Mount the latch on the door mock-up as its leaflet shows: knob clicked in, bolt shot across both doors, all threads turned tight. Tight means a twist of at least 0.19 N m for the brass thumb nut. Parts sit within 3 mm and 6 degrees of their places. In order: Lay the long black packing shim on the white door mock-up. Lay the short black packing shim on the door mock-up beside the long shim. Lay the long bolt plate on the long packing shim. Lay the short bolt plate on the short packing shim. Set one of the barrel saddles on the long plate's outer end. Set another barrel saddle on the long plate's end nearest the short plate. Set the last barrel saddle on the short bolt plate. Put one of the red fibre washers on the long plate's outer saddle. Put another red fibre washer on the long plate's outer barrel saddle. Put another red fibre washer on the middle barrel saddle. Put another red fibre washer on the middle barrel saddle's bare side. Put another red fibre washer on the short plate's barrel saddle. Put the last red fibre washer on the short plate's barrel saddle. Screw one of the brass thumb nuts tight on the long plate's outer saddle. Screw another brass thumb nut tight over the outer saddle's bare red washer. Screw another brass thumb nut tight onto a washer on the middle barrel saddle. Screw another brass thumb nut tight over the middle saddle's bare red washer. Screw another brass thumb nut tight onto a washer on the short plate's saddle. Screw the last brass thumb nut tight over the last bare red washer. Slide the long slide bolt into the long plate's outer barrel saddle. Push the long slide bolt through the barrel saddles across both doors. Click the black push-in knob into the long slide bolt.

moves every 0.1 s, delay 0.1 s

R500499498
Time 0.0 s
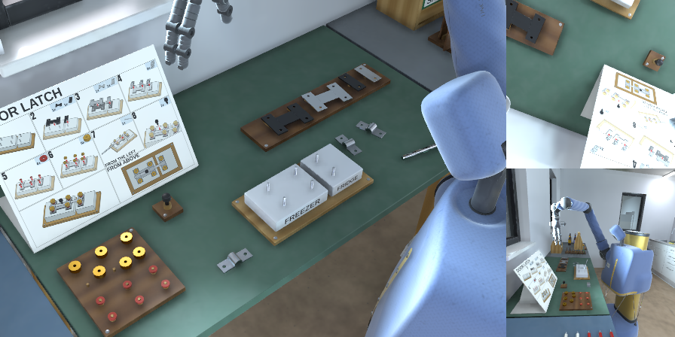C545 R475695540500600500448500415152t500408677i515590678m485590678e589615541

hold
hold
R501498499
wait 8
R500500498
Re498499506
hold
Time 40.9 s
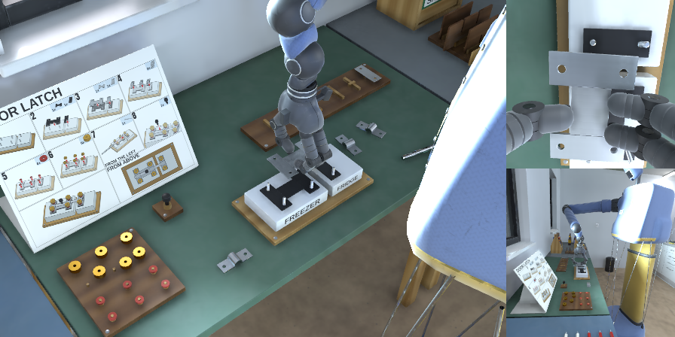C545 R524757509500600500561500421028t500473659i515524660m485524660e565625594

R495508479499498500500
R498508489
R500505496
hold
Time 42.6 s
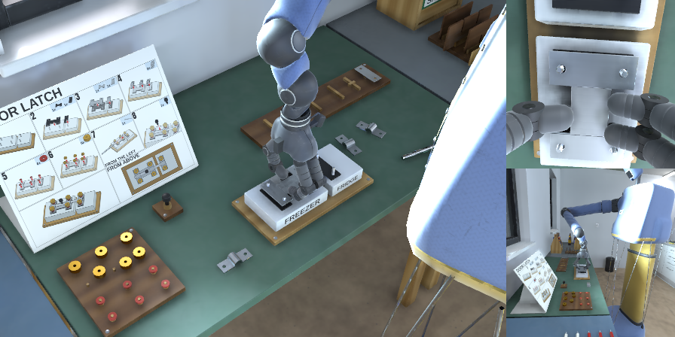C545 R522765501500600500563500422028t500473659i515524660m485524660e560632590

R501504499e502502500
R501503499e501500500
hold
hold
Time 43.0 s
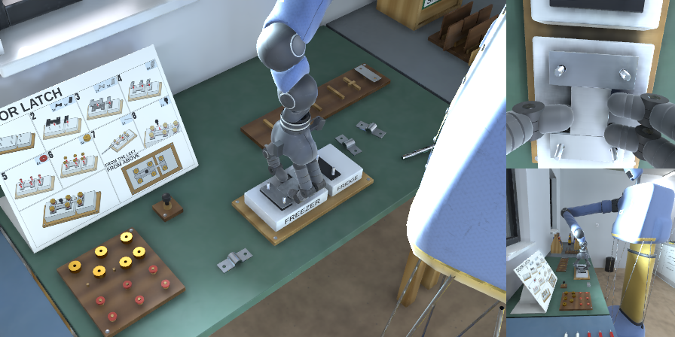C545 R522766501500600500563500422028t500473659i515524660m485524660e560632590

hold
R500499498t500505498i500496499m500496498
Rt500500501i500499500m500499500
Rt500498500i500502500m500502500
R500498499t500497500i500503500m500503500
Ri500504500m500504500
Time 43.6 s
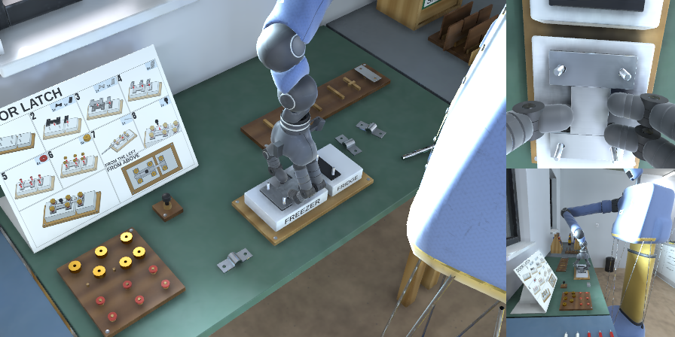C545 R522766501499600500563500422029t500473660i515524660m485524660e560632590

Rt500498499
Rt500500499
hold
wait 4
R501490499t500502500i500499500m500499500
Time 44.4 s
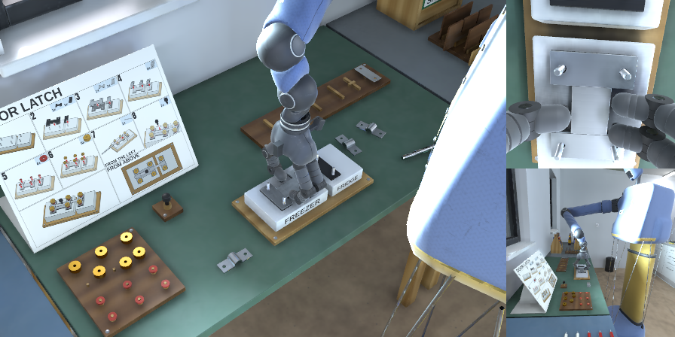C545 R522766501499600500563500422034t500471658i515527660m485527660e560632590

R502482500t500504499i500497499m500497499
R505475509500501500500t500502499i500499499m500498499
R511474520500503499500t500504499i500497499m500497499
R518479534500507499500t500499501i500500501m500500501e544480522
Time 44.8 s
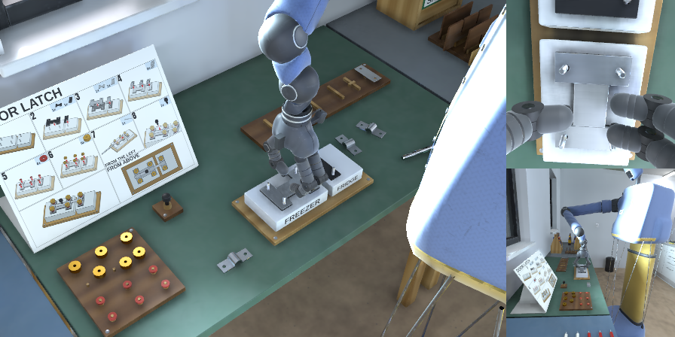C545 R523759504499600500562500421029t500474658i515526659m485525660e566626594

R523488543500511500500t500499501i500500501m500500501e557482525
R525494549500516500500
R526497549500519500500
R526498549501520500500
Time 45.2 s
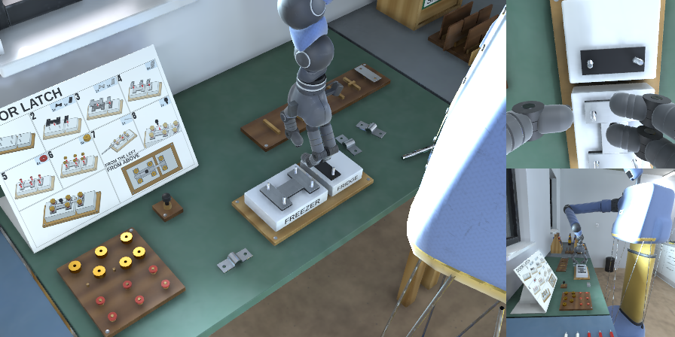C545 R533755523500600500546500411030t500473659i515526660m485525660e591620603

R526498549501519500500e566492512
R525498549500519499500e563489509
R525499549500520500500e563489506
R526499549501520500500
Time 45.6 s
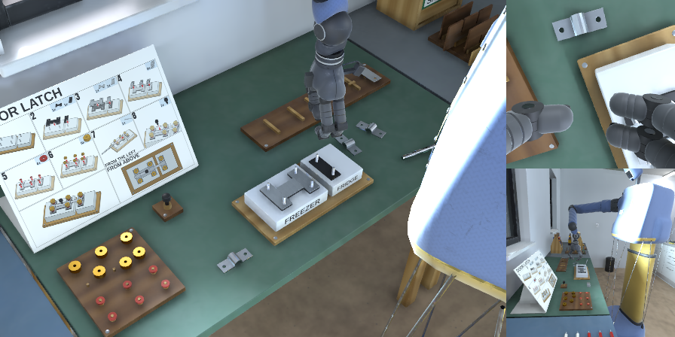C545 R544754544500600499519499402030t500473659i515526660m485525660e618616607

R526499549501520500500
R525498549500519500500
R526498549500519500500e551494495
R526498549501520500500e546493494
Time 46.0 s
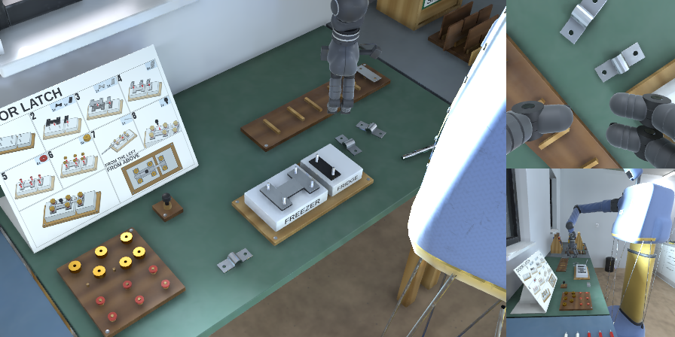C545 R555754565500600499490499400030t500473659i515526660m485525660e641613606

R525498549501520500500e543495493
R526499549501520500500e539496492
R526501549501519500500
R526502549501519500500
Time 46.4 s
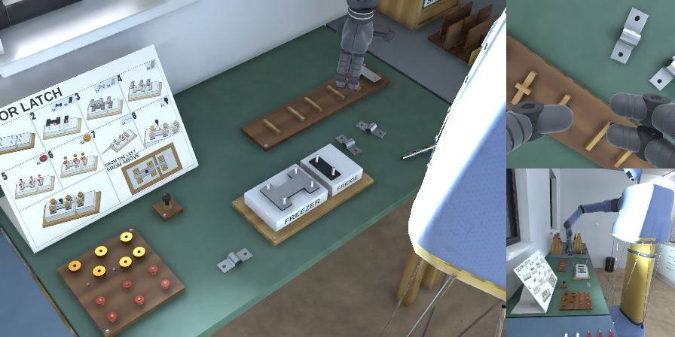C545 R565755586500600500462500408030t500473659i515526660m485525660e658611603

R526505548500520500500
R524511544500520500500
R520515539501519500500
R515520529501518499500
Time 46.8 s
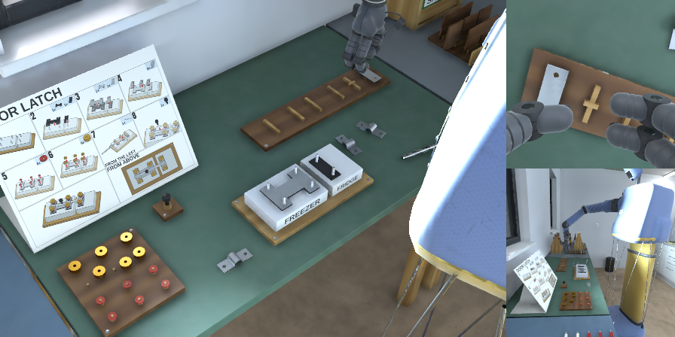C545 R576759607499600499437499422030t500473659i515526660m485525660e666612601

R510521519501516500500
R506518509501511500500e493504502
R503513503501506500500e493503502
R500506499501503500500e494501502
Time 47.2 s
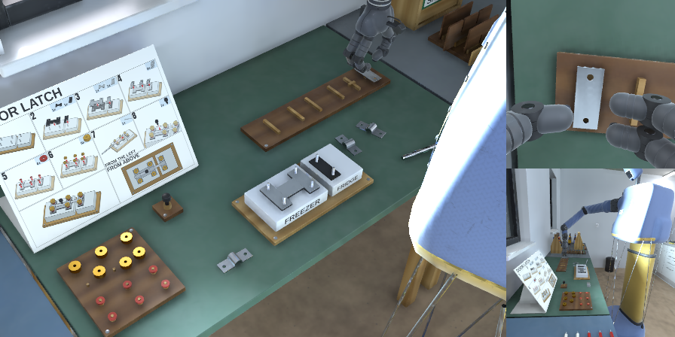C545 R580767614500600500423500436030t500473659i515526660m485525660e664614601

hold
R500498499
hold
hold
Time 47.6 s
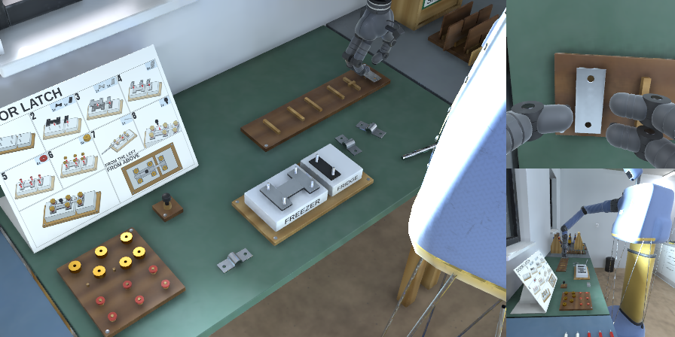C545 R580769614500600500422500438030t500473659i515526660m485525660e664614602

R499499500
R497500502
R496502504
R496504504
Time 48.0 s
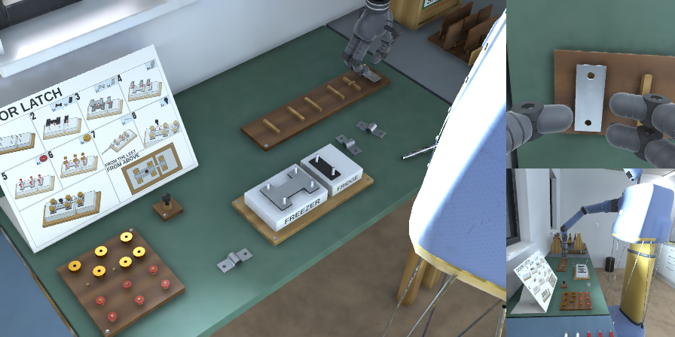C545 R579769616500600500422500438030t500473659i515526660m485525660e662614602

R497506502
R498507501
R499507500
R500506499
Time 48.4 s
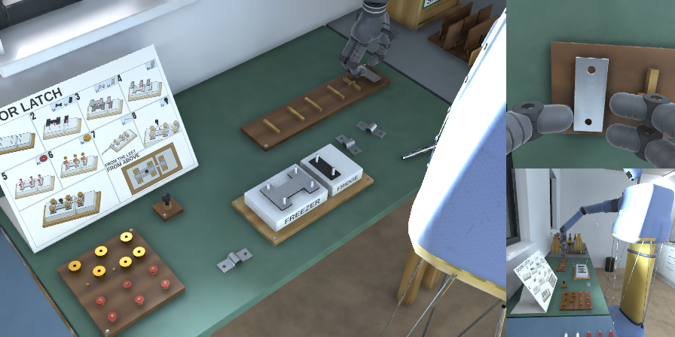C545 R578773617500600500422500438030t500473659i515526660m485525660e659616603

R501504499
R501501499
hold
Rt500504500i500496500m500495500
Rt500505500i500495500
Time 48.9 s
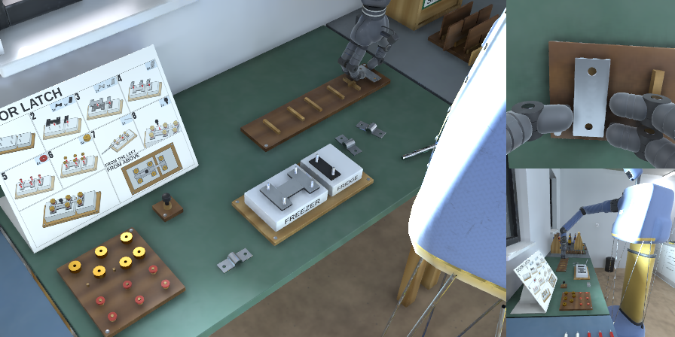C545 R578775617500600500422500438030t500473659i515526660m485525660e659616603

R500499499i500495500m500495500
Rt500503500i500495500m500495500
Rt500499500i500499500m500499500
Rt500502498i500498498m500497498
